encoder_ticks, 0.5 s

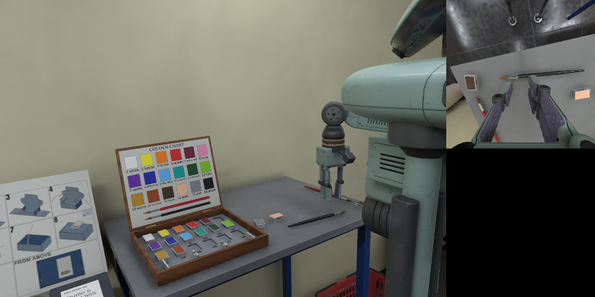R joints 88 104 -64 130 118 -99 54, 533 -102 76, 0 1 -100, 11 99 1, 30. Torso joints 575. Base. Camera -176 548 422, 90 -38 -20, -40 -92 -6
3044,3234,1314,3523,3388,920,2659,30,575,0,0,2048

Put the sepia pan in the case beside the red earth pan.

3175,3221,1261,3434,3325,912,2460,30,575,0,0,2048
